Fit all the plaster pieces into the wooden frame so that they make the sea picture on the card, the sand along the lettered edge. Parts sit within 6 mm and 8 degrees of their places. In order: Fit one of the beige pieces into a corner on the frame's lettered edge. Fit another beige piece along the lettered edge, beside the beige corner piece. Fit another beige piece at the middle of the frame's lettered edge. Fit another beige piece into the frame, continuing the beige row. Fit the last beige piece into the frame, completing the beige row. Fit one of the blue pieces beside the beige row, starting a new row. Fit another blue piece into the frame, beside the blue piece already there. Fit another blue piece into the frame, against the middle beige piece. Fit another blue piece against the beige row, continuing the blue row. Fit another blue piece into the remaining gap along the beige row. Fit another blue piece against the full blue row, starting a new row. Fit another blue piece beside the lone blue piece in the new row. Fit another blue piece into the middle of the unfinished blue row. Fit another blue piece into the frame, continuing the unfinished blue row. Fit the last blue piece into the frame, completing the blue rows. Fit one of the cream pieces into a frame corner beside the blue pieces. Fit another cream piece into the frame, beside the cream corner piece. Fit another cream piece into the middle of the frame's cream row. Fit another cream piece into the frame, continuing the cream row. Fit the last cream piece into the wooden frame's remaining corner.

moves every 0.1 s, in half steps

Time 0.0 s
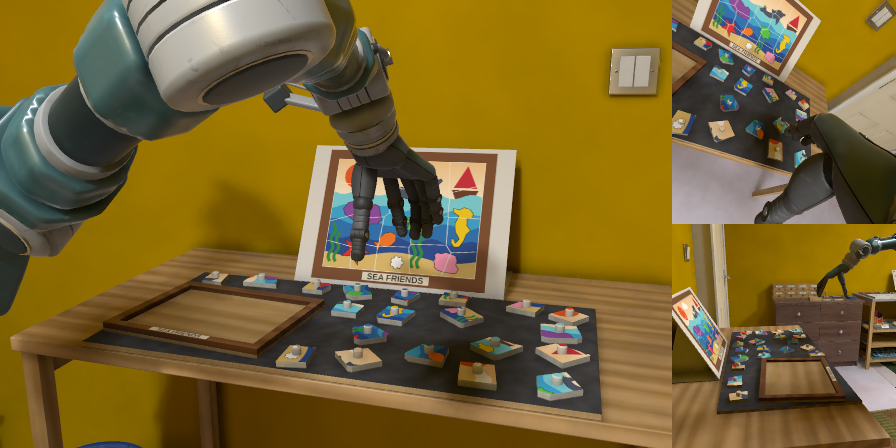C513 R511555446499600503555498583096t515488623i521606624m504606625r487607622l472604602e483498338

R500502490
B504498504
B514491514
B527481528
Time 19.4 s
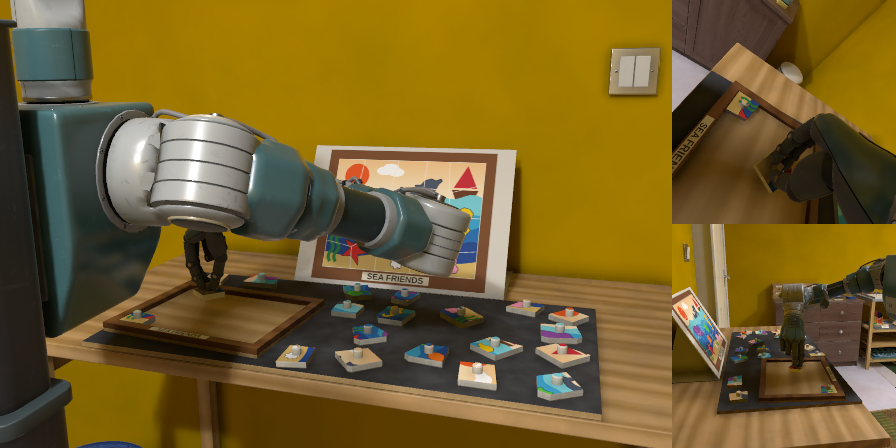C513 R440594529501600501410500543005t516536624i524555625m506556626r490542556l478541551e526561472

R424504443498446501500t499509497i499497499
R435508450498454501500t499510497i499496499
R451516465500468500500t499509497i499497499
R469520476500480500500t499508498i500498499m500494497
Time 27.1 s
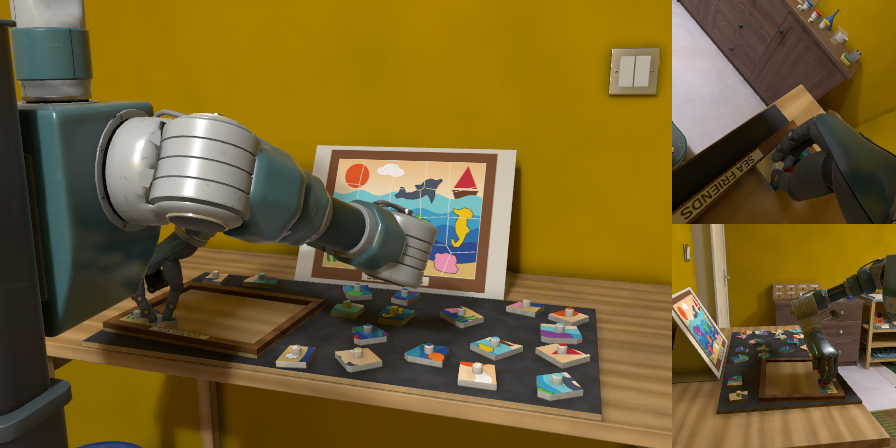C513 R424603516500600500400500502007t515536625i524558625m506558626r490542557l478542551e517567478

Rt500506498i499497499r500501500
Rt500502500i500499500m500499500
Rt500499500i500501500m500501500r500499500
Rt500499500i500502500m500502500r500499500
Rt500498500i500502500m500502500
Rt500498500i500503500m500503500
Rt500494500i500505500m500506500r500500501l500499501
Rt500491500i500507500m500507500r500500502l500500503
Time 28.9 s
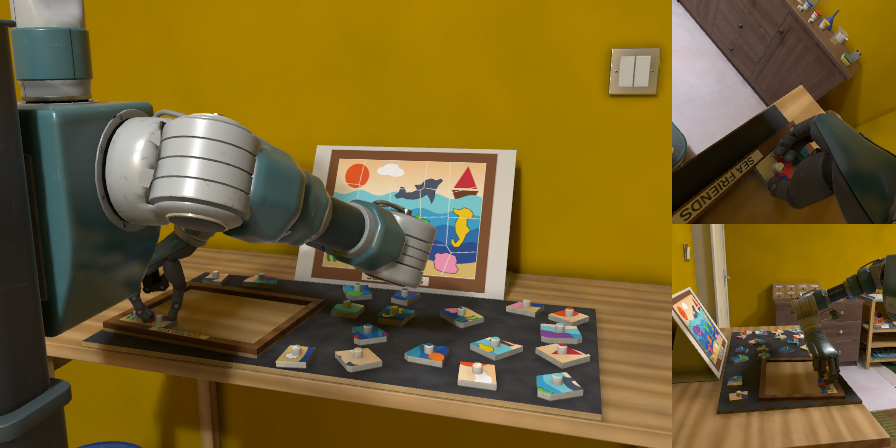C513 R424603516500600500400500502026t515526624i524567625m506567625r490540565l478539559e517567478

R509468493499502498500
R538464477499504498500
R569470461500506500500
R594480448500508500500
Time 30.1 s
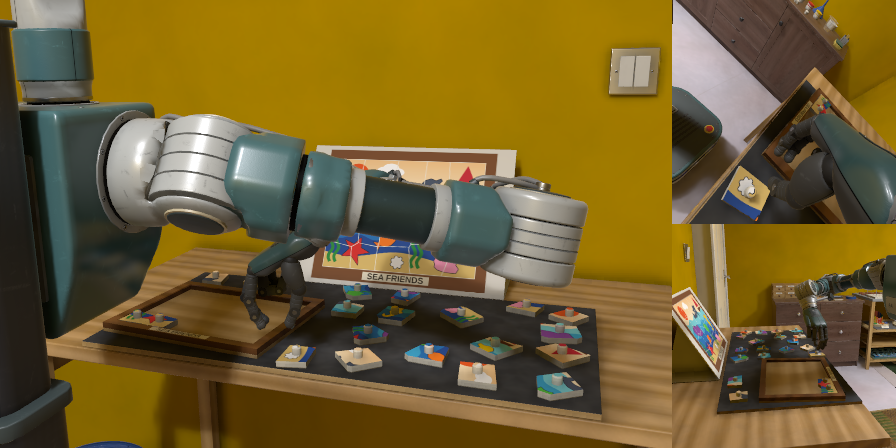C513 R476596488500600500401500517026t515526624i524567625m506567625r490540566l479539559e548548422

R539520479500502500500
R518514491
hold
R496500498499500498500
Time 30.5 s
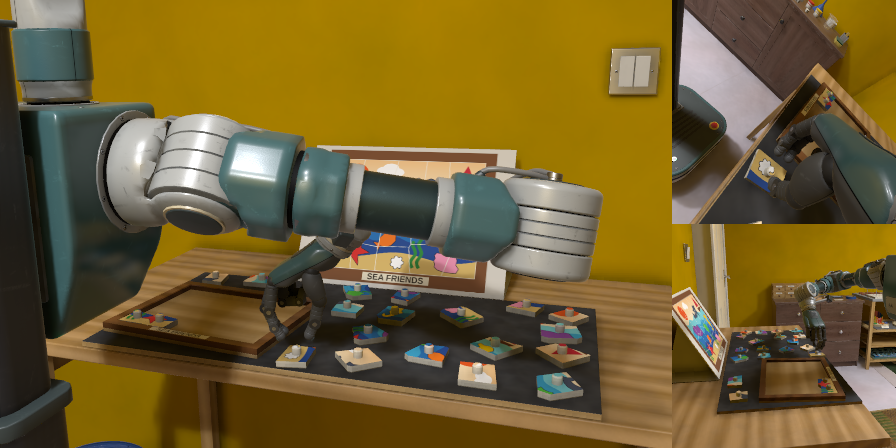C513 R482599485500600500402500518026t515526624i524567625m506567625r490540566l479539559e548545415

hold
hold
R502514499t500503500i500497500m500497500
R502526499t500505500i500495500m500495500
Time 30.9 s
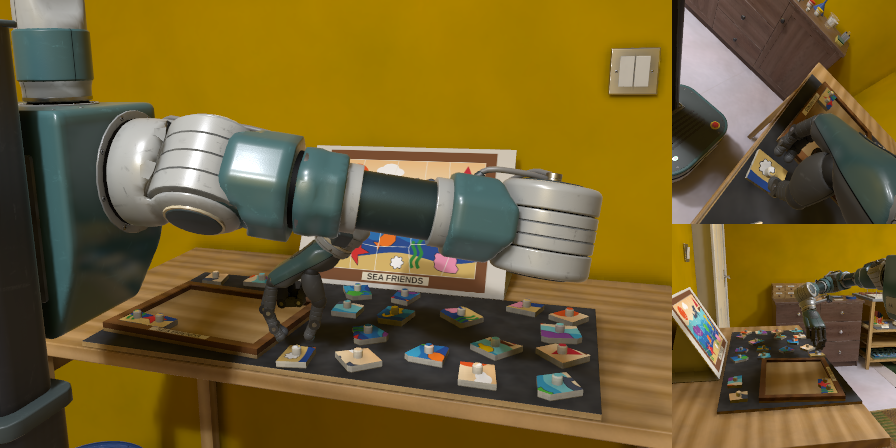C513 R482600485500600500402500518025t515527624i524566625m506567626r490540566l479539559e548545415

R500526497t500505500i500495500m500495500
R499518498t500505500i500494500m500495500
R497510500t500505500i500494500m500495500
Rt500504500i500494500m500495500
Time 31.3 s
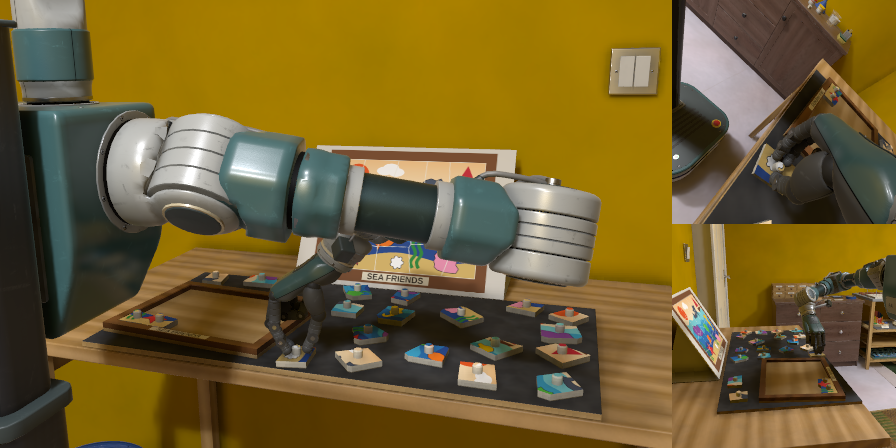C513 R482604485500600500402500518012t515533625i524559626m506560626r490540566l479539559e548547415

Rt500505500i500494500m500494500
Rt499500500i500494500m500494500
Rt500504499i499498499m500498499
R499500498t501509497i499497498m500497497r500500498l500500499
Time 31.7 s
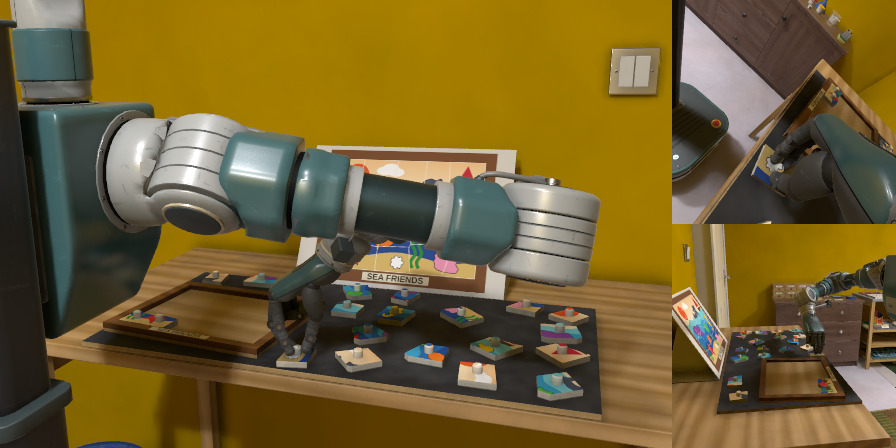C513 R482604485500600500402500518007t515533625i524554626m506556626r490540566l479539559e548547415

Rt501514495i498497497m500496496r500500497l500500497
Rl501500497
R497496500i499494498m500494497r500500497
R497490500t501511497i499493498r500500497l501501498
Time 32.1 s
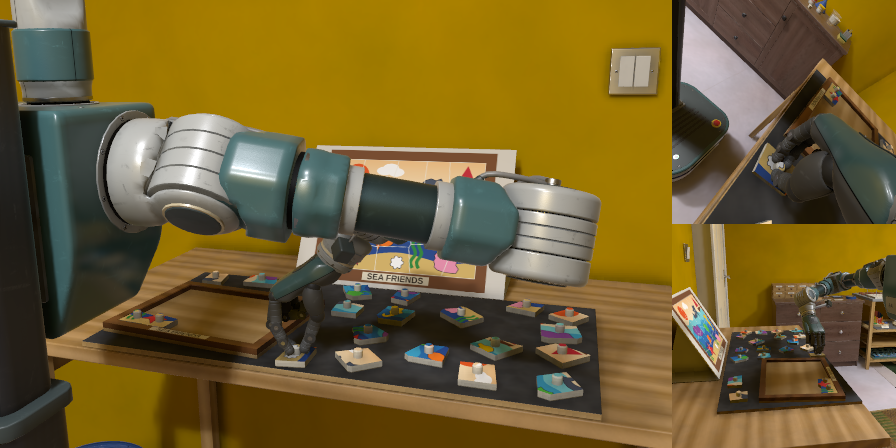C513 R482604485500600500402500518006t515536624i524556625m506557625r490540563l479539557e548547415

R491472502500494500500l500500498
R481458508500486500500r500500497l500500498
R462456520500468500500l500500498
R444462532500452500500r500501497l500501498e488534604
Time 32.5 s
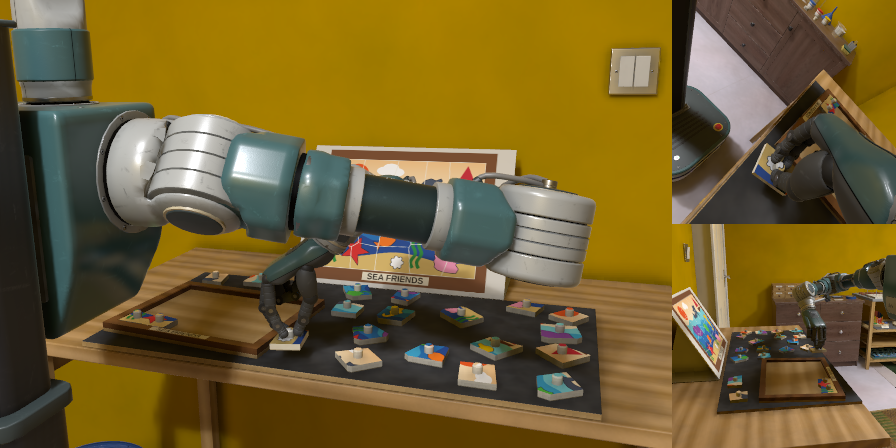C513 R480598486500600500401500511005t515536624i524555625m506557625r490540560l479539554e548549422

R432478539500442500500e474540631
R427492540500438500500r500501498l500501498e460538636
R426498539500436500500
R426498539502436499500
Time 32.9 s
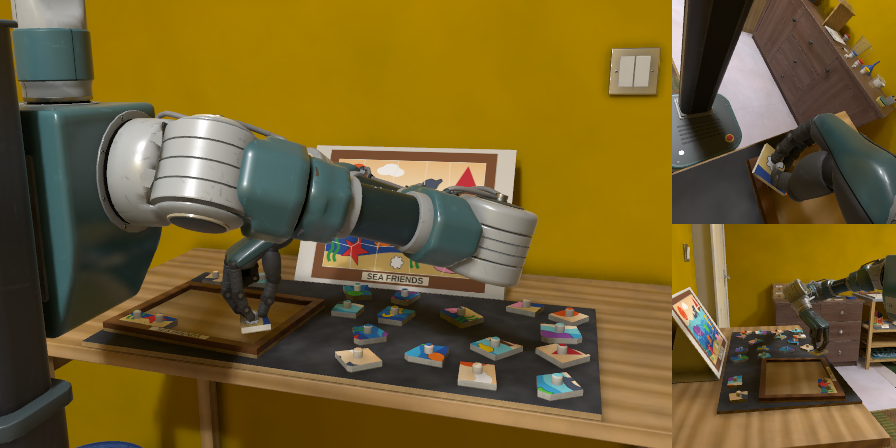C513 R464594495500600500407500463005t515536624i524555625m506557625r490541557l478541552e540557451

R426500539502436499500r500501499l500501499
R427500540500436500500
R427500540500436500500
R427500537500436500500r499501499
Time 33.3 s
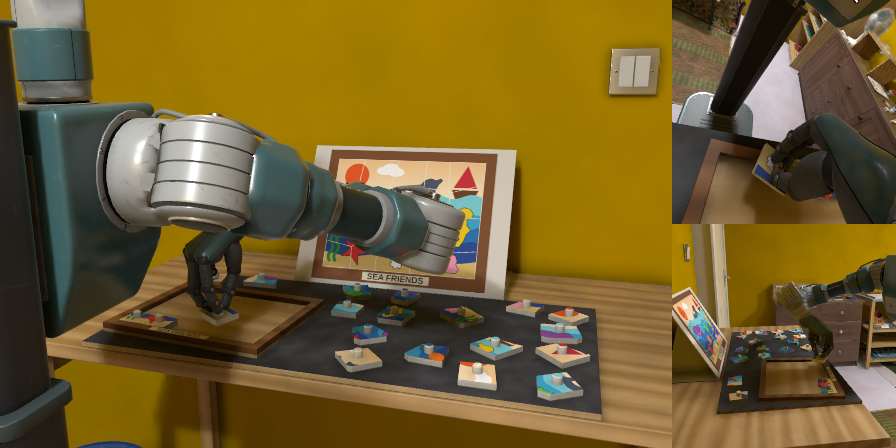C513 R449594504500600499435500424005t515536624i524555625m506557625r490542556l478542551e523560476

R435504534500442500500e411486584
R444508529502450499500e425466570
R458516521502464499500e449462548
R472520512500478500500e468468531
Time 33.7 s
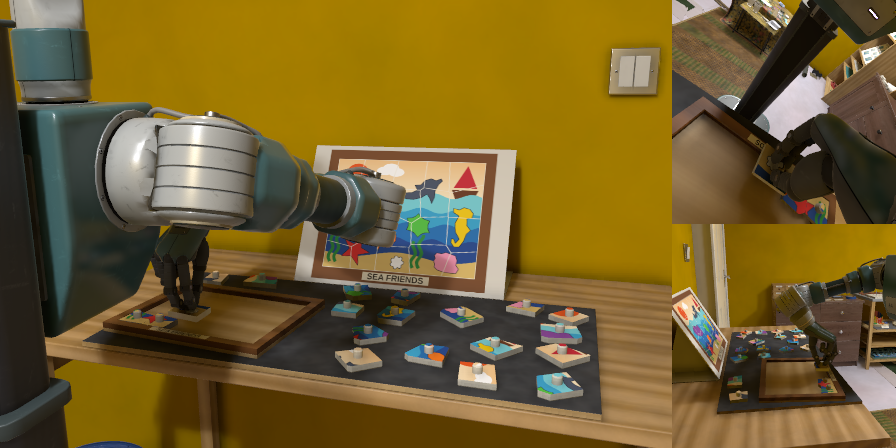C513 R437596511501600499467500406005t515536624i524555625m506557625r490542556l478542551e507555491

R487514506500490500500e486482514
hold
hold
R499498498501500502500
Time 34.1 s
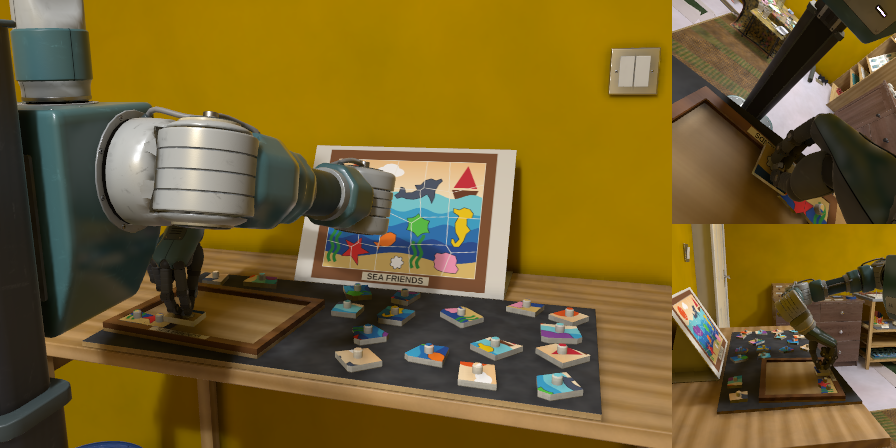C513 R436598512500600499471499404005t515536624i524555625m506557625r490542556l478542551e505552493

hold
hold
R497508500
R498516501
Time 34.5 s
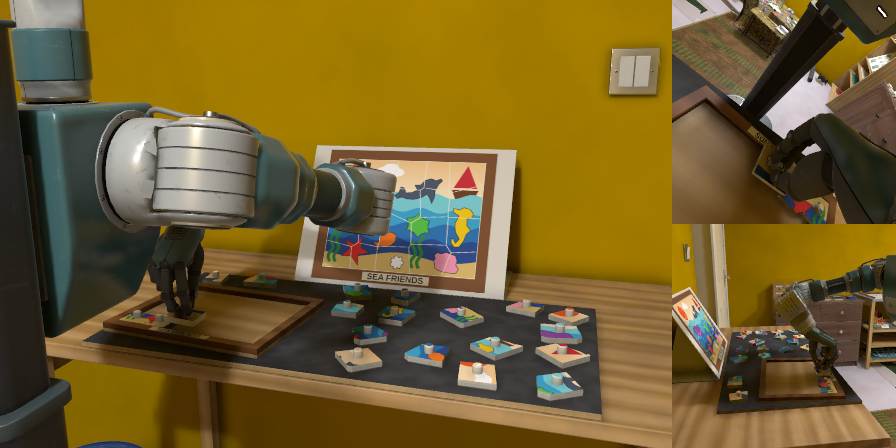C513 R436598512500600500471500404005t515536624i524555625m506557625r490542556l478542551e505553492

R497520500
R496516498
R495514497
R495510497
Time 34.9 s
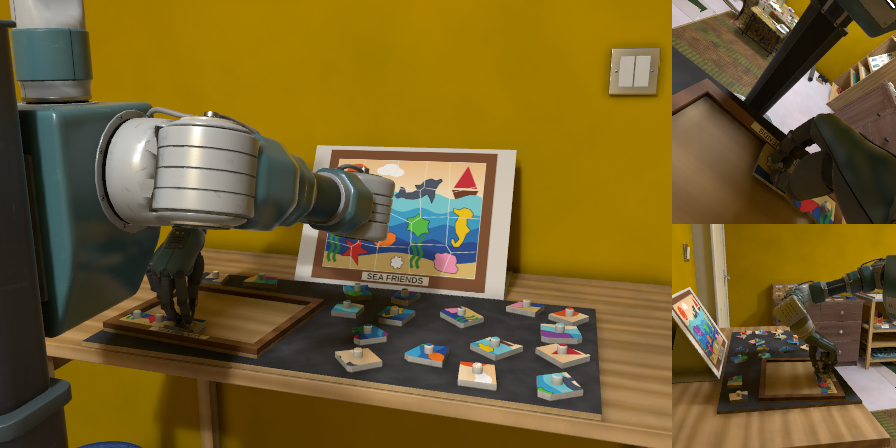C513 R435602512500600500471500404005t515536624i524555625m506557625r490542556l478542551e504555492

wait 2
Rt501509498i499496499m500496499r500501500
Rt500503499i500499499m500499499r500501500
Rt500499500i500501500m500501500r500499500
Rt500499500i500501500r500499500
Rt500498500i500502500m500502500
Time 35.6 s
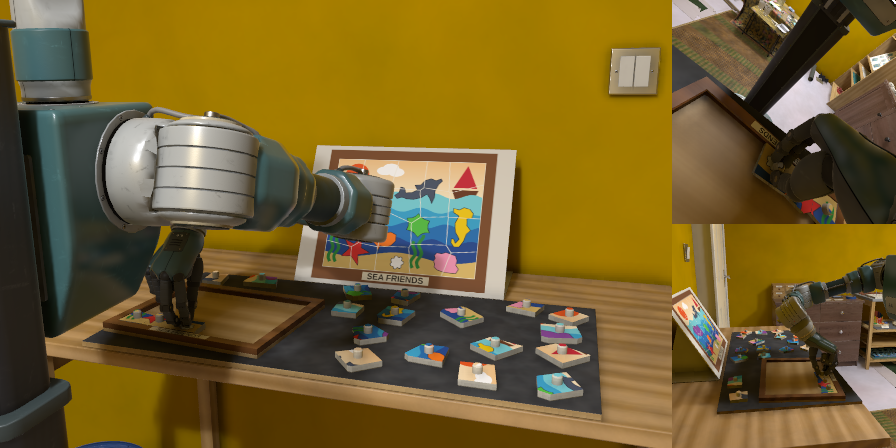C513 R435603512500600500471500404008t515535625i525557626m506559625r490542556l478542551e504555492

Rt500497500i500502500m500502500
Rt500494500i500507500m500506500r500500501l500499501
Rt500491500i499509500m500508500r500498503
Rt500491500m500506500r500499506l501498505
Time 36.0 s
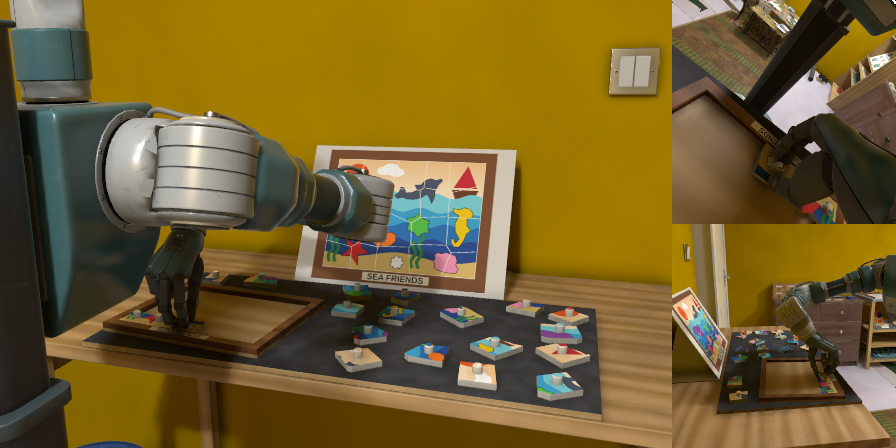C513 R435603512500600500471500404022t515528625i524565625m506566625r490541558l478541552e504555492

Rr500499504l501499503
Rt500499500l501499506
Rt500502500r500501504
Rl500499504
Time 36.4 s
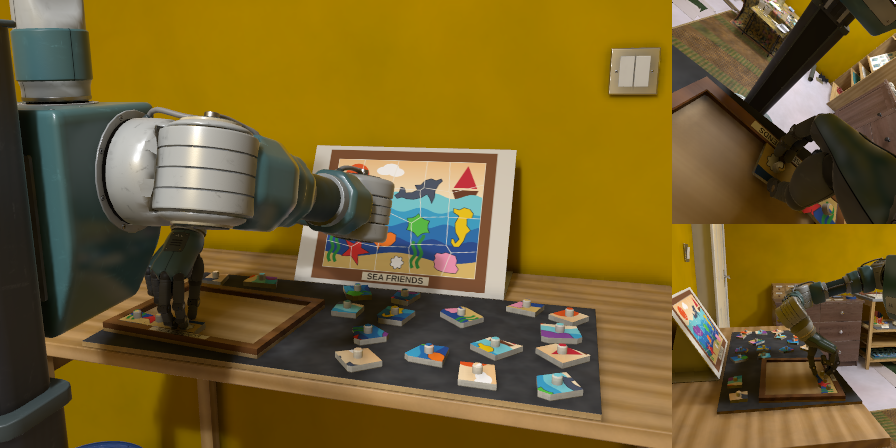C513 R435603512500600500471500404027t515525625i524567625m506567625r490541563l479539558e504555492

Rl500500502
Rr500500502
hold
R499496498r500499501
R502484499
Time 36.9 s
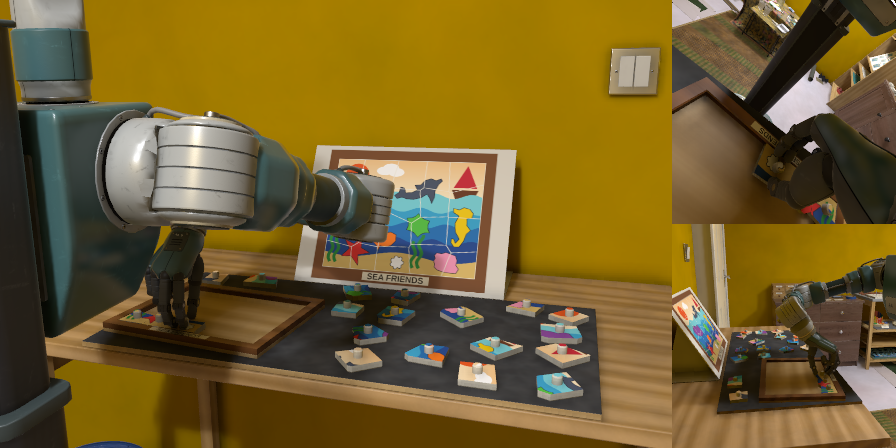C513 R435602512500600500471500404026t515526625i524567625m506567625r490541566l478539560e504555492

R507470499500504497500
R538464503500514497500
R573468506500524500500
R601480509500530500500e585484443
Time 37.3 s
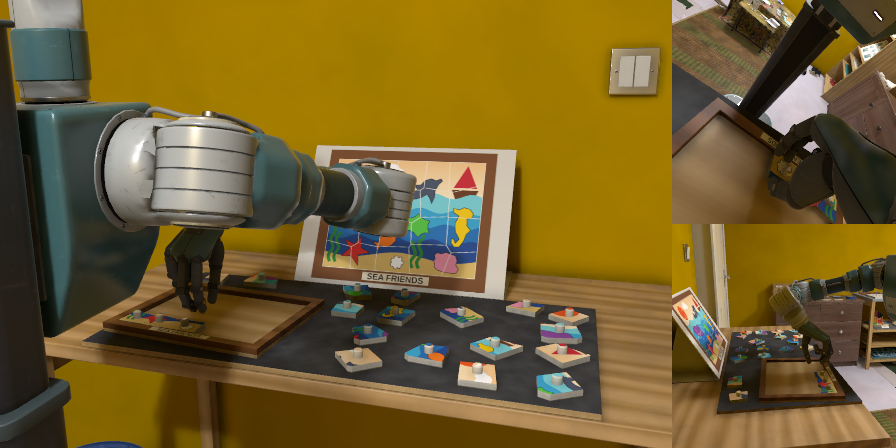C513 R446596513500600500460500408026t515526625i524567625m506567625r490540566l478539559e512552488

R616492510500534500500e584484436
R618498511500536500500e579488429
R618500511500538500500e568490431
R618500511499536498500e559490430
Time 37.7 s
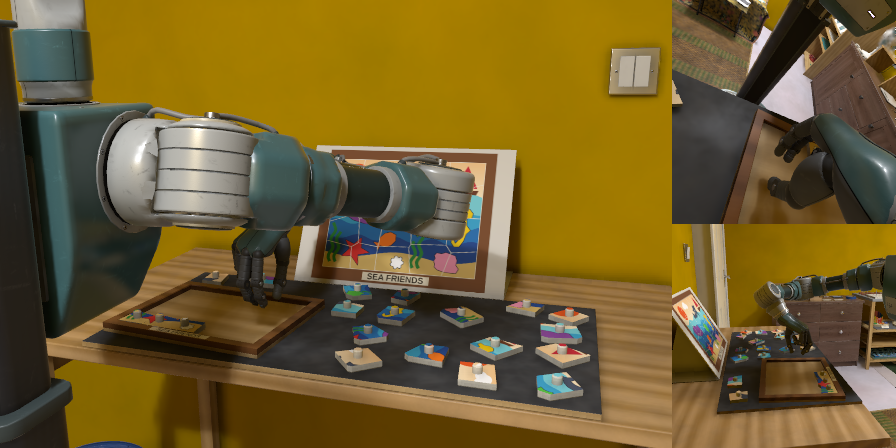C513 R472595515500600500437500423026t515526625i524567625m506567625r490540566l478539559e529549473

R618500511499536498500e550488435
R618500511500536497500
R620498512502538499500
R620500512502536499500
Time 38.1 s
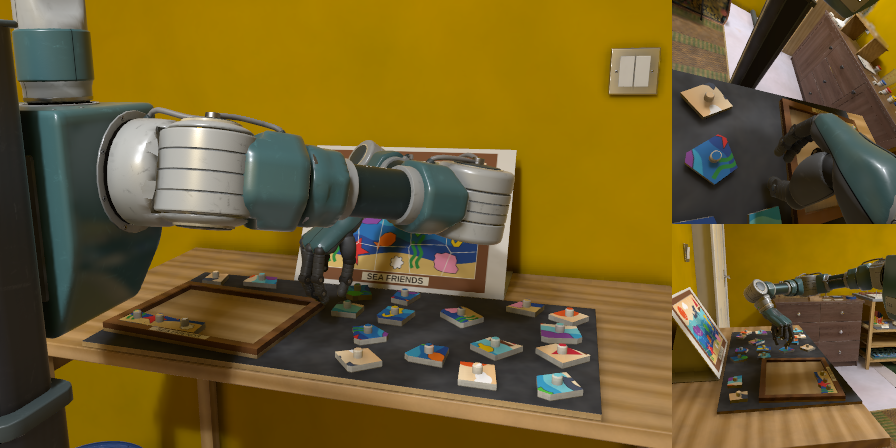C513 R498595518500600500418500442026t515526625i524567625m506567625r490540566l478539559e538547460

R618500511499536498500
R618498511499536498500e516486469
R618498511500536497500e513484474
R618498511500536497500
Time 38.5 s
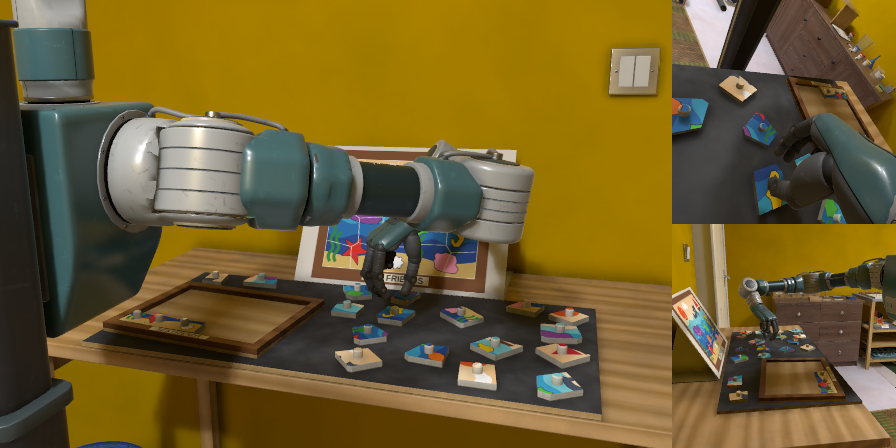C513 R524595520500600499406500466026t515526625i524567625m506567625r490540566l478539559e542545453

R616500510502536499500
R604502509502532499500
R590506507500528497500
R563512506500520497500
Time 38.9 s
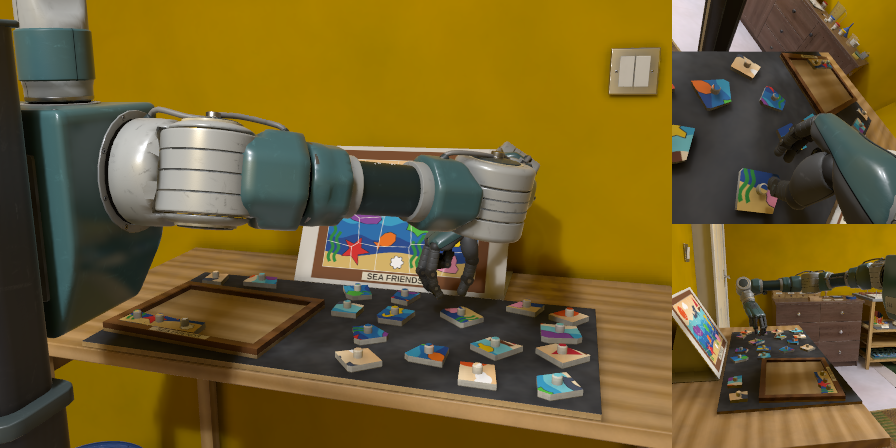C513 R544596522499600500401499487026t515526625i524567625m506567625r490540566l478539559e542544453

R538516503500512497500
R516512500500506497500
hold
R497498500
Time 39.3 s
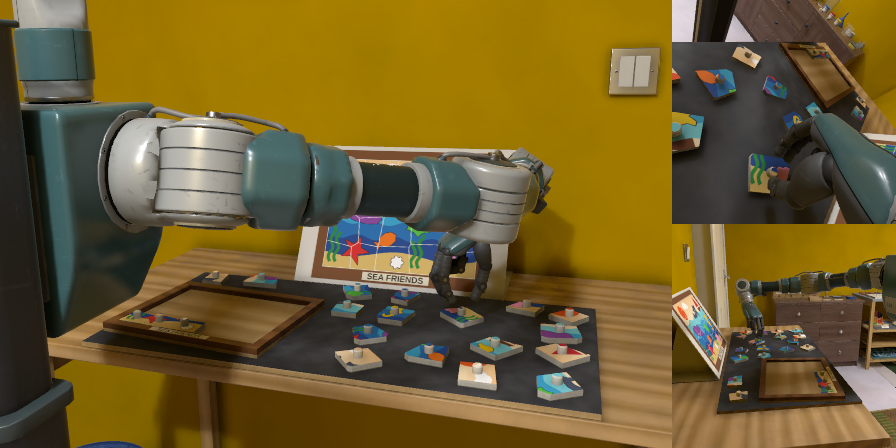C513 R550598522500600500400500493026t515526625i524567625m506567625r490540566l478539559e541545455

hold
hold
R497512502500500500500t500503500i500497500m500497500
R497522505t500505500i500495500m500495500
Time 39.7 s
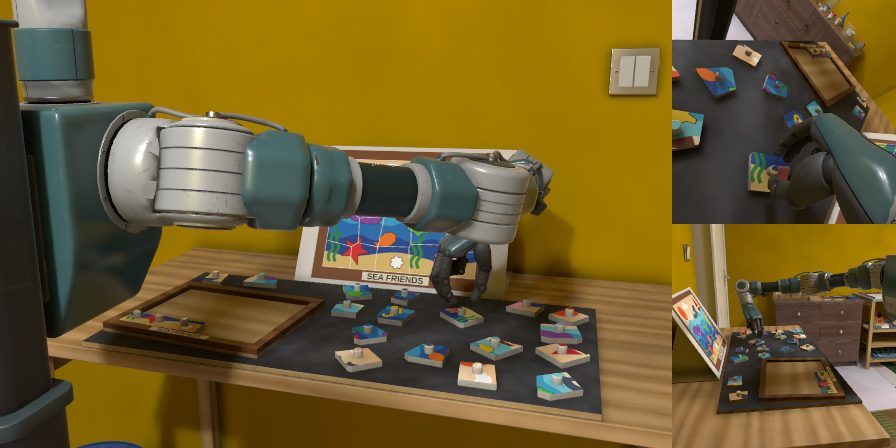C513 R550600523500600500400500493023t515528625i524566625m506566625r490540566l478539559e541545455

R497526505t500505500i500495500m500495500
R497520500t500505500i500495500m500495500
R498512497t500505500i500495500m500495500
Rt500505500i500495500m500495500
